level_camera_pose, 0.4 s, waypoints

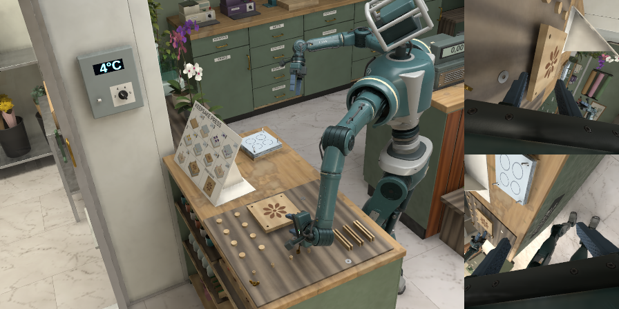R 216 964 2029, -18 82 -54, 30 57 76, 110. L 113 1110 1255, -38 44 82, -17 -90 40, 46. Base. Camera 2034, -5 54 84, 100 9 0
R554741757482582446530557576110 L528777564462544582483410540046 B500500500

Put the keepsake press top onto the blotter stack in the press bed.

L523781575461535585486406532062
